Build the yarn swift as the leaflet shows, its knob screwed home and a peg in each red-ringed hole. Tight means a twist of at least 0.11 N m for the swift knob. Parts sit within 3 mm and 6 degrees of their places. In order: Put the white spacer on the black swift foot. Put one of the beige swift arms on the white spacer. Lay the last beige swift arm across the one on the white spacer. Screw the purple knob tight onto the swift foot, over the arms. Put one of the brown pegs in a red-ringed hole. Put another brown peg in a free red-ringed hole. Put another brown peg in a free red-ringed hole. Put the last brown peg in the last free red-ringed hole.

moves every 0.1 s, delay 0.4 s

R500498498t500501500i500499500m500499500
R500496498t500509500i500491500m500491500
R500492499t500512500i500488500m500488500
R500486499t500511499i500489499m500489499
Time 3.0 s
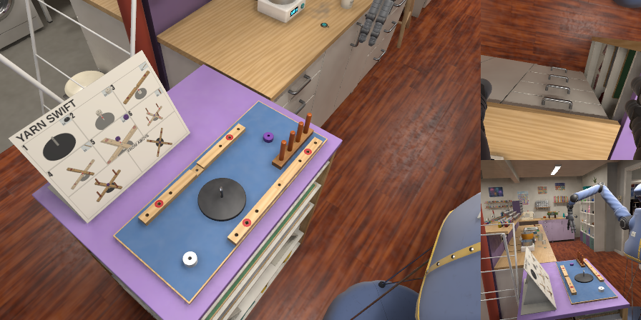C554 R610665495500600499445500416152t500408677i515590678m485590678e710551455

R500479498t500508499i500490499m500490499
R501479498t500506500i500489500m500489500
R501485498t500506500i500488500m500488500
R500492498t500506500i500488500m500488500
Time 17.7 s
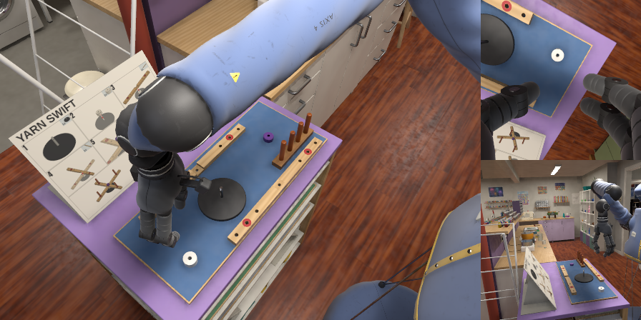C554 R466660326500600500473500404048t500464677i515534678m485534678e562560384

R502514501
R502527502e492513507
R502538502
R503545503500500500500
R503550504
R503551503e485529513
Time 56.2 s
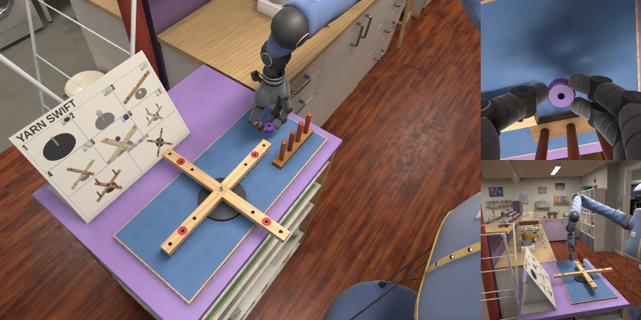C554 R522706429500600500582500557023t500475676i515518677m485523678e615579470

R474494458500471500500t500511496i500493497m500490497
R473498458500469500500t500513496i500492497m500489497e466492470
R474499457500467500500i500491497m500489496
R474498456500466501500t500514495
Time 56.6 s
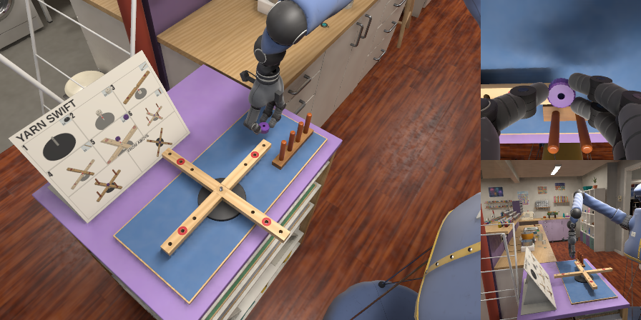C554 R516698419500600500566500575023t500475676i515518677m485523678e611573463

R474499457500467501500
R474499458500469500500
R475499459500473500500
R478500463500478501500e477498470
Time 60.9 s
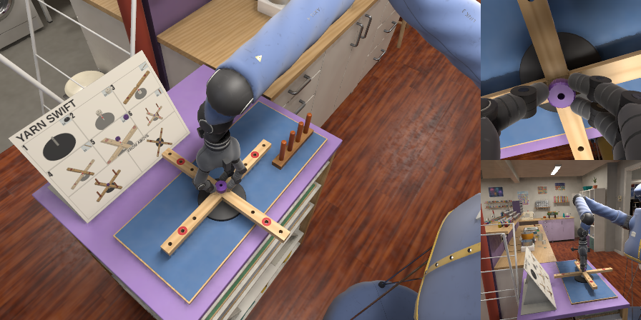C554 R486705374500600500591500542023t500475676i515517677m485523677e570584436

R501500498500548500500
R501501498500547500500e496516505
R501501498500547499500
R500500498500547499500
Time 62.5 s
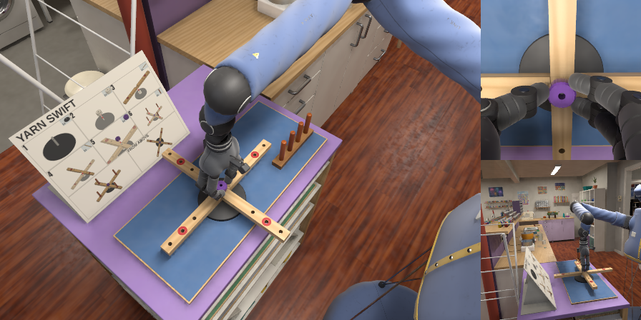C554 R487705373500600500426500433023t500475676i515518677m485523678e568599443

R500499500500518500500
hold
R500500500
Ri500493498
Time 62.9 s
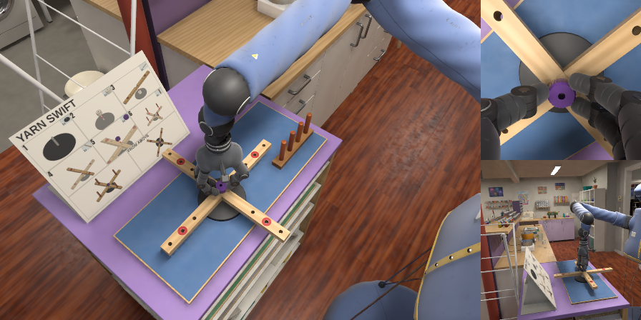C554 R487705372500600500400500492023t500475676i515518677m485523678e567599442

Rt500507498i500496499m500493498
Rt500501500i500499500m500499500
Rt500499500i500501500m500501500
Rt500498500i500503500m500503500
Rt500497500i500504500m500504500
Rt500495500i500509500m500505500
Rt500495500i500510500m500503500
Rt500498500i500507500
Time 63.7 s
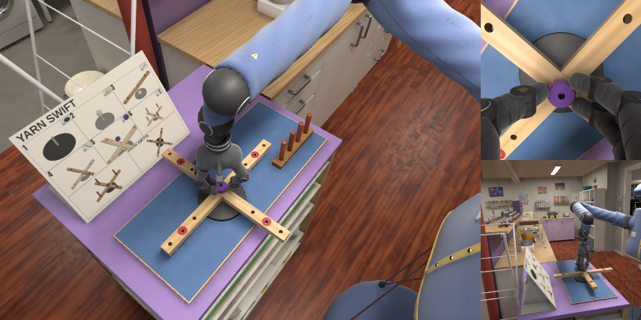C554 R487705372500600500400500502025t500474676i515519678m485524678e567599442

R501498498500490500500i500503500
R502498499500471500500e502493498
R502499500500457501500
R501499499500452501500e503487496
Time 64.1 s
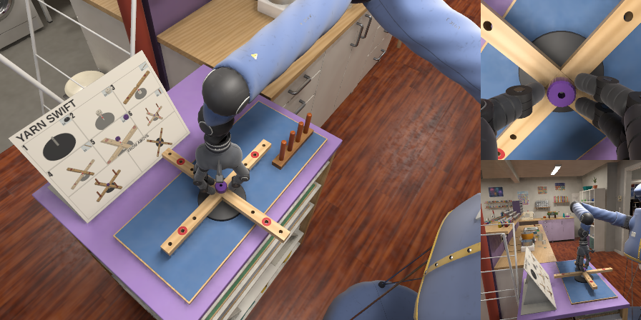C554 R487705373500600500400500502036t500469676i515527678m485529678e567599442

R501498500501451500500
R501498499501452500500
R500499500500452500500e502488494
R500499500500452500500
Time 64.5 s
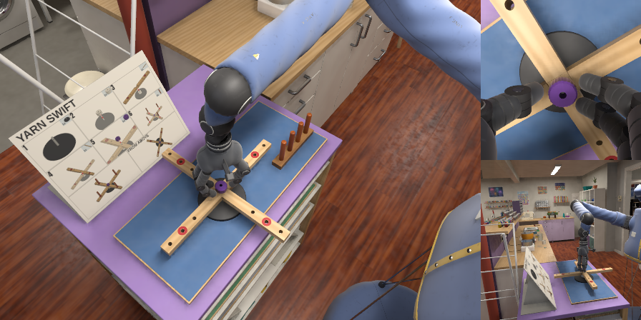C554 R487705373500600500407500463038t500469676i515530678m485529678e569596442

R500498500500452500500
R499498500500451500500e502485492
R499499500500451501500
R499498499500452501500
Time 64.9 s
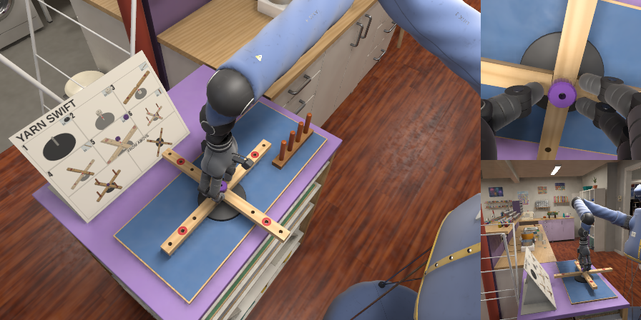C554 R488705373500600500457500410038t500469676i515530678m485529678e570589439

R499499499501452500500e501485488
R499498498501452500500
R499498498500452500500e501485487
R499499499500452501500
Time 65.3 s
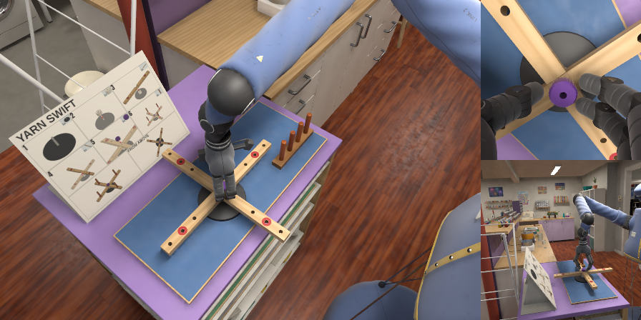C554 R487705374500600500531500405038t500469676i515530678m485529678e571582435

R499499498500452501500
R500498498500451500500e501484484
R500498498500450500500
R500498497500449501500
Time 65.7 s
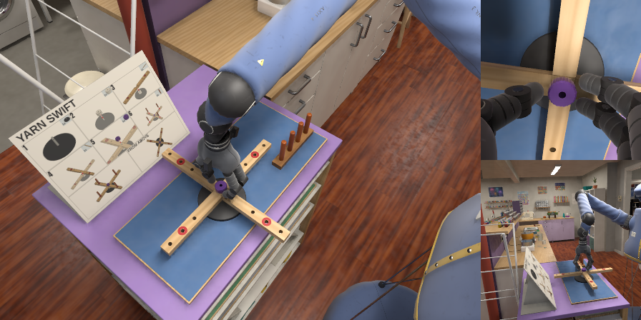C554 R487705374501600500587499451038t500469676i515530678m485529678e572575429

R500499497500449501500e501485481
R500499498500450501500
R500498497500450501500
R501498497501449500500
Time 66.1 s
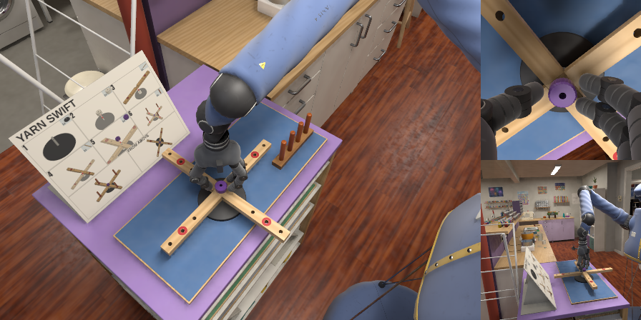C554 R486705373501600500597500525038t500469676i515530678m485529678e573567422

R501499498501449500500e500485476
R501499498500449500500
R502498498500450500500
R501498498500463501500t500504500i500495500m500495500
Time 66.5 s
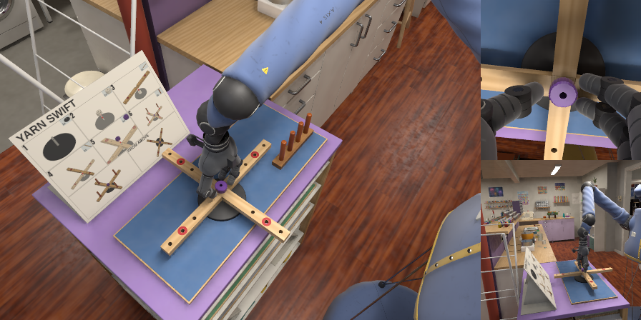C554 R486705373500600500551500586038t500469676i515530678m485529678e574560414

R501499498500484501500
R500499499500497500500t500504500m500495500
R500499499t500504500i500495500m500501500
Rt500504500i500495500m500501500
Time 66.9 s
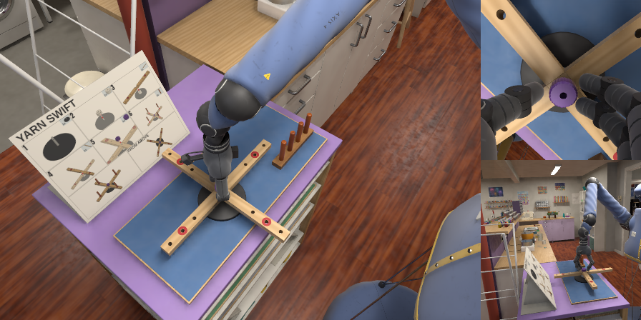C554 R486705372500600500474500597038t500469676i515530678m485529678e575552403

Rt500504500i500495500
Rt500499500i500495500
Rt500502499i500498499m500497499
Rt500506498i500496498m500494498
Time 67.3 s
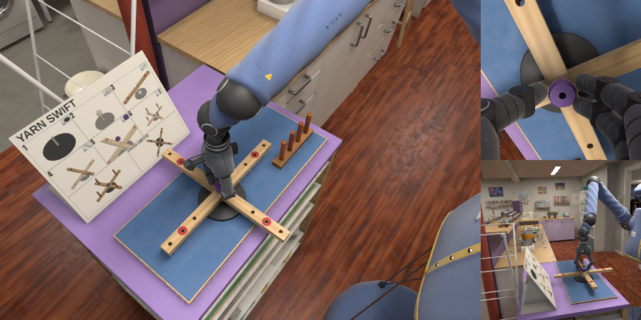C554 R486705373500600500461500592029t500474676i515524678m485526678e575551402

Rt500508498i500495498m500493498
R500499498500514500500t500506498m500495499e497509512
R500499499500535500500t500507498i500495498m500494499
R499499500500547500500t500507498i500493498m500492498
R500499500500551500500t500508497i500492497
R500499500500551500500t500510496i500492497m500491497
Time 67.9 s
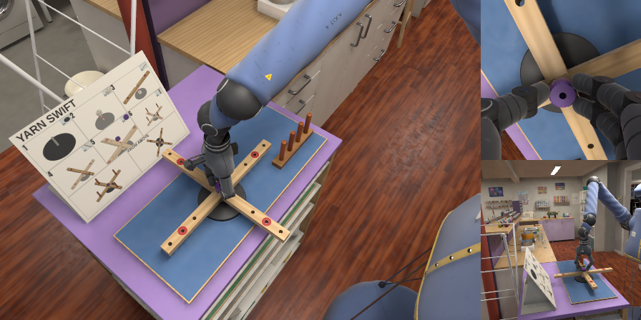C554 R486705372500600500461500592024t500476676i515521678m485525678e575552402

R500499500500551500500t500511496i500491497m500490497e495519520
R501499500500551499500
R501499500500551499500t500512496i500491497
R501499499500550500500e495520517
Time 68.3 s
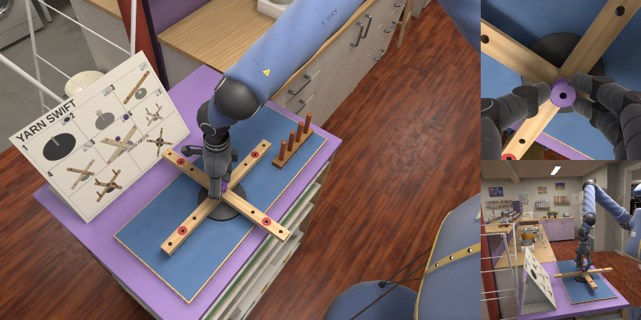C554 R486705373500600500524500597023t500477676i515520678m485525678e574558412

R501499499500549500500
R502499499500549500500e495519514
R502500499500548499500
R502500499500548499500
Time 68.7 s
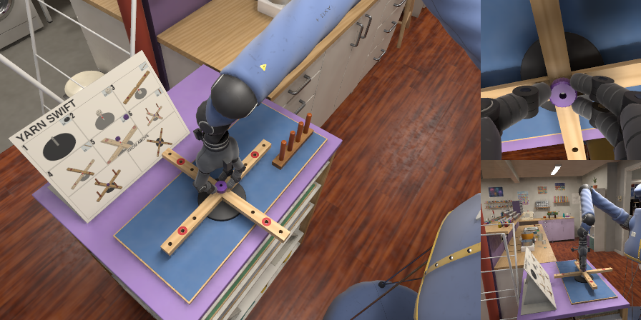C554 R486705373500600500586500551022t500477676i515520677m485524678e573566422

R502500498500548500500e496519512
R502500498500548500500
R501500498500549499500e495518510
R501500498500549499500
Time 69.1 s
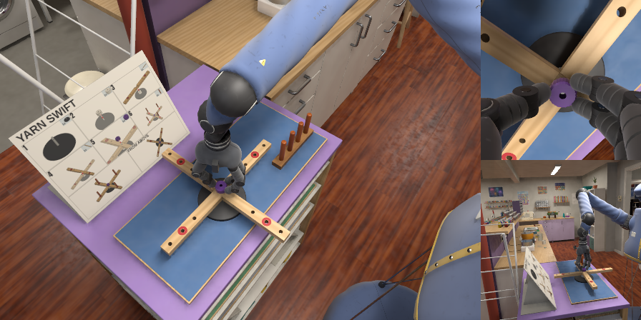C554 R486705374500600500598500478022t500477676i515519677m485524678e572574429

R501500497500548500500
R501500497500548500500e497518509
R501500498499548500500
R500500497499548500500e496517507
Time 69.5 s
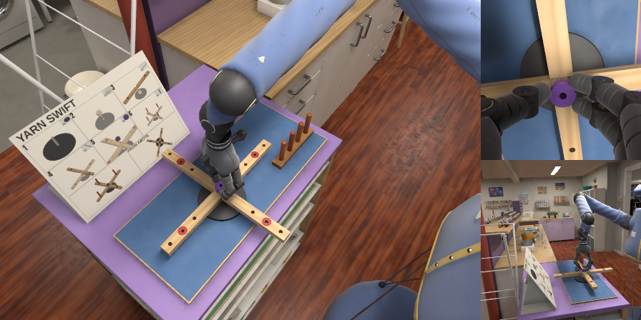C554 R487705374500600500556500417022t500477676i515519677m485524678e571581435

R500500497500549499500
R500500497500549499500
R500500497500547500500e497517506
R500500498500546500500
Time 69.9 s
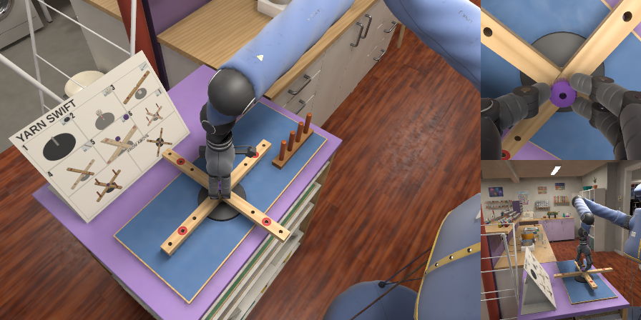C554 R488705373499600500485500401022t500477676i515519677m485524678e570589439

R499500498500546500500e496515504
R499500498500546500500
R499501498500536500500e498510503
R500500499500517500500
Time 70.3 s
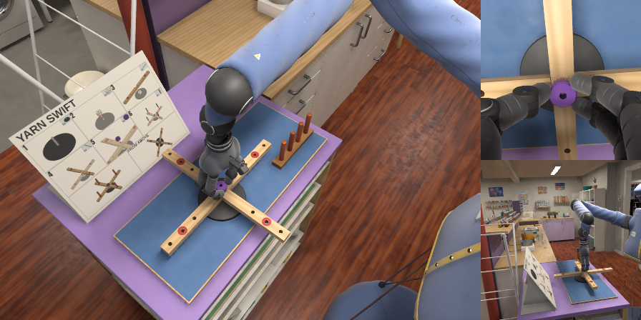C554 R488705373500600500422500438022t500477676i515519677m485524678e568595441

hold
hold
Rt500509497i500494499m500492498
Rt500503499i500498499m500497499
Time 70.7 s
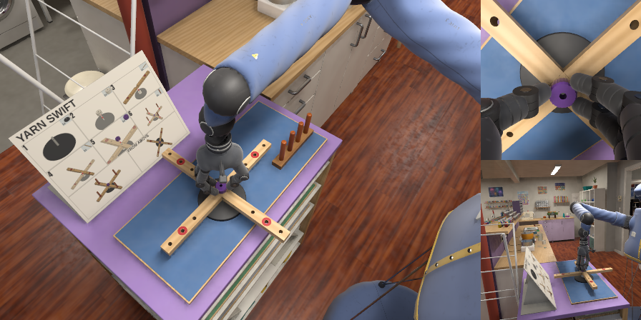C554 R487705372500600500400500498022t500477676i515519677m485524678e567600443

Rt500499500i500501500m500501500
Rt500498500i500502500m500502500
Rt500497500i500503500m500503500
Rt500496500i500504500m500504500
R500500499t500495500i500508500m500505500
Ri500508500m500501500
Ri500505500
Ri500501500m500499500
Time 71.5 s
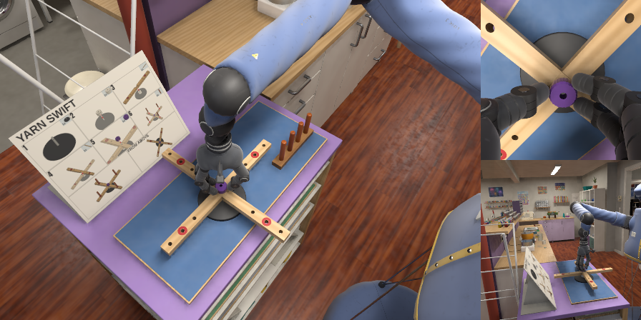C554 R487705372500600500400500502027t500475676i515522678m485527678e567600443

R500499499500497500500
R500499499500480500500
R501498499500462501500
R501498499500455501500e503488497
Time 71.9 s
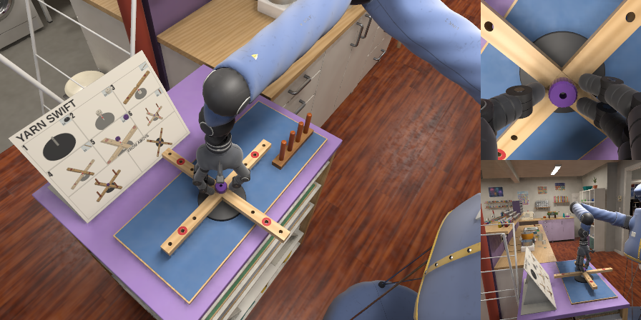C554 R487705373500600500400500502037t500470676i515530678m485530678e567600443

R501499500501454500500
R501499500501453500500
R501499500500452500500
R500498500500452500500e502488495
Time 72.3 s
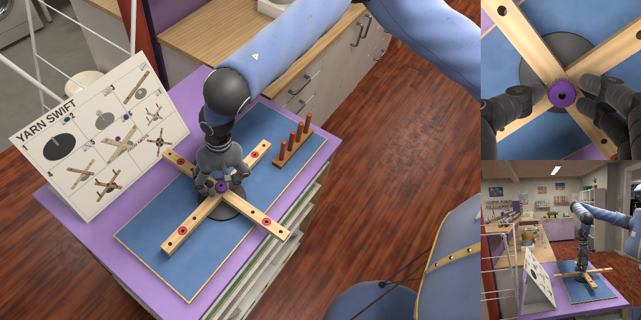C554 R487705372500600500404500472037t500470676i515530678m485529678e568599442

R500498500500452500500
R500499499500452500500e502485492
R499499500500452501500
R499498500501452501500
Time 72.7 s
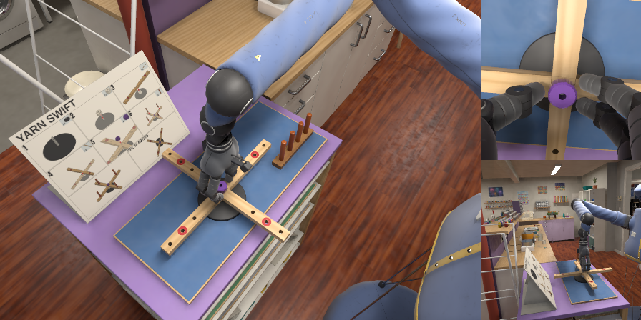C554 R488705373500600500448500415037t500470676i515529678m485529678e569593441

R499498499501452500500e501485489
R499499499500452500500
R499498498500451500500
R499498498500451500500e501484487
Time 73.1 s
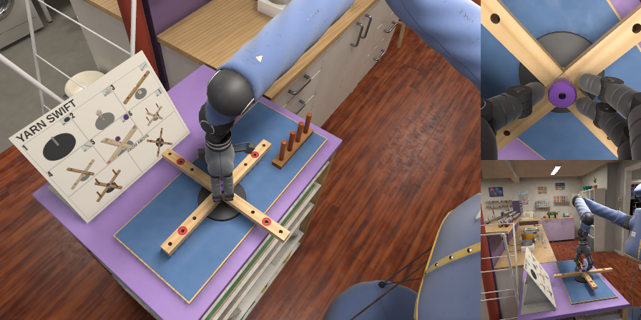C554 R487705374500600500519500402037t500470676i515529678m485529678e570586437

R499498499500452501500
R499499498500452501500
R499499498500452501500e501485485
R500499497501452500500
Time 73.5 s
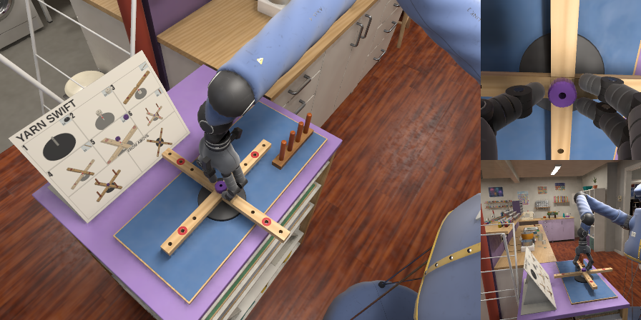C554 R487705374501600500581500442037t500470676i515529678m485529678e571579432

R500498497501451500500
R500498497500450501500
R501498498500449501500e503484483
R501499498500449500500
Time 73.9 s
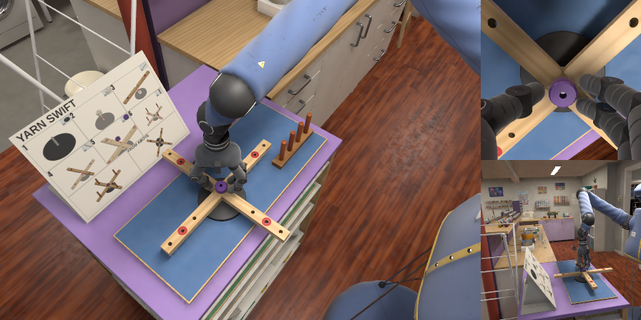C554 R486705373500600500599500513037t500470676i515529678m485529678e572571426

R500498497500449500500
R501498497500450500500e501485480
R502499497500450500500
R501498498500452501500
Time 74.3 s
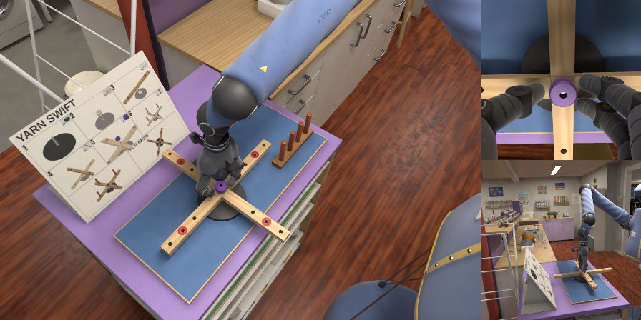C554 R486705373500600500562500579037t500470676i515529678m485529678e573563417

R501499499500469500500
R501498500500489500500
R500499499
Rt500502500i500498500m500497500
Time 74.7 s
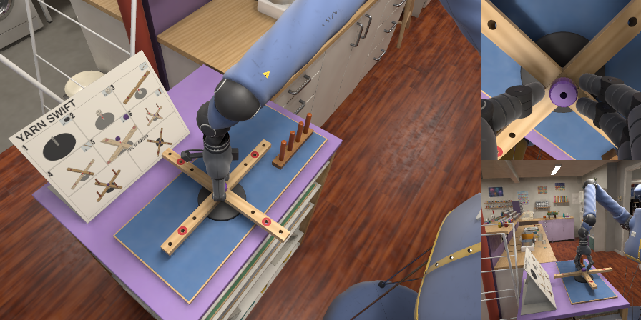C554 R486705372500600500488500599037t500470676i515529678m485529678e574555408

Rt500504500i500496500m500496500
Rm500496500
Rt500504500i500496500m500496500
Rt500504500i500496500m500495500
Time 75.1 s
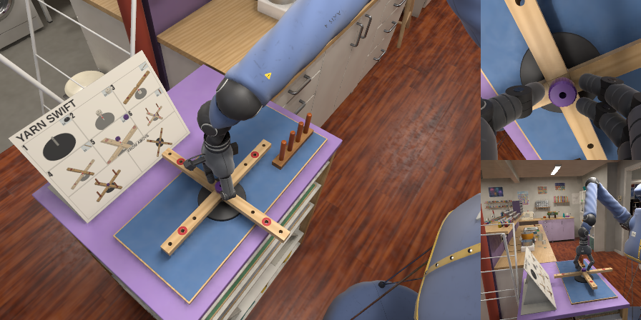C554 R486705372500600500461500592037t500470676i515529678m485529678e575553405

Ri500496501m500501500
Rt500499501i500496501m500501500
Ri500496500
Rt500499500i500499500m500499500
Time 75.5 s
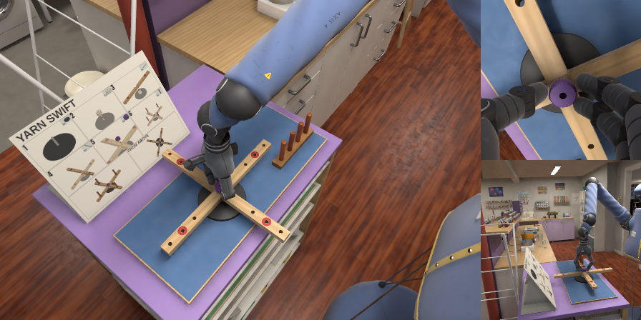C554 R486705372500600500461500592029t500474676i515525678m485526678e575553405

Rt500504499i500497499m500496499
Rt500507498i500495498m500494499
Rt500507498m500494498
R501499498500502500500t500507497i500494498m500494498
R500499499500520500500t500509497i500493498m500493498e496517521
R500499500500540500500
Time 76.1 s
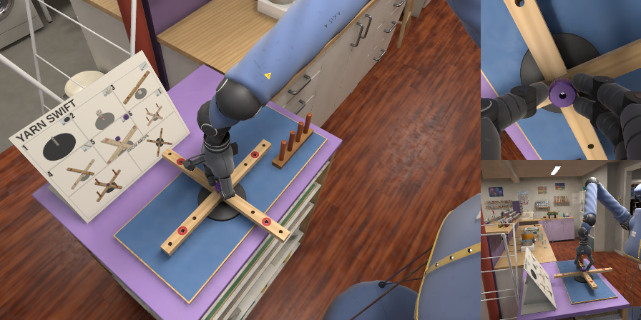C554 R486705372500600500461500592025t500476676i515521678m485525678e575553405

R500499500500549500500t500509497i500491497m500491497
R500499500500551500500t500511496i500491497m500491497
R500500500500552499500t500512496i500490497m500490497
R500500500500552499500
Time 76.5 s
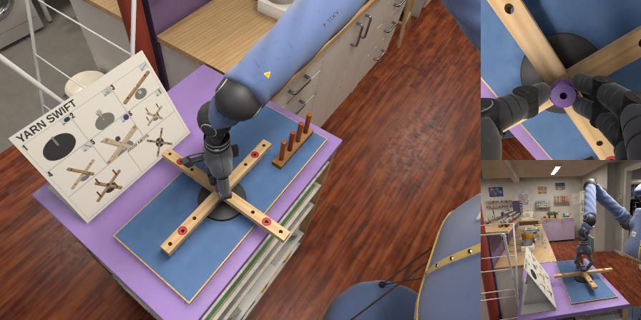C554 R486705372500600500482500598023t500477676i515521678m485525678e574556409

R501500499500551500500t500513496m500490497
R501500499500551500500e496519516
R501500499500550499500
R502500499500549499500
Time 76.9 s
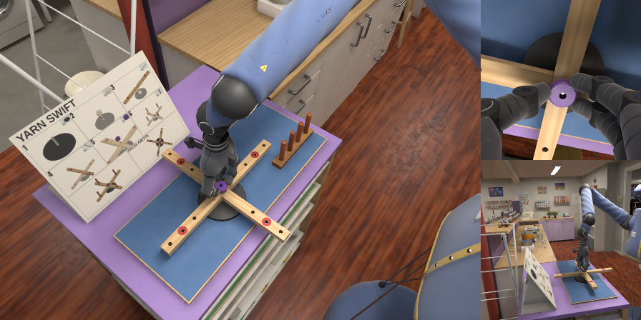C554 R486705373500600500557500582022t500477676i515520678m485524678e573564420

R502500499500548500500
R502500499500548500500e495518511
R502500498500546499500
R501500498500543499500
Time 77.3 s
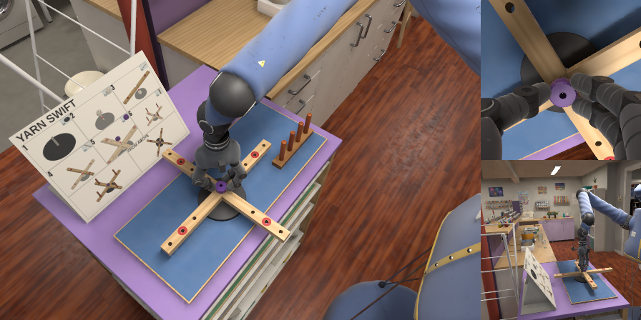C554 R486705374500600500598500519022t500477676i515520678m485524678e572572427

R501500498500542500500e497510504
R501500498500545500500e498508503
R501500498500547499500
R501501498499548499500e496518509
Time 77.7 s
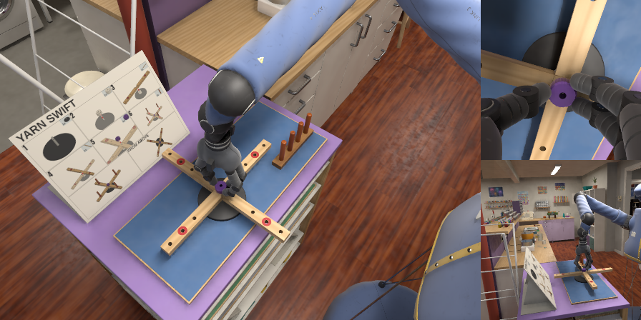C554 R487705374500600500586500449022t500477676i515520678m485524678e571580433

R501501498499549500500
R501500497500548500500
R500501497500548500500e495517506
R500501497500548500500
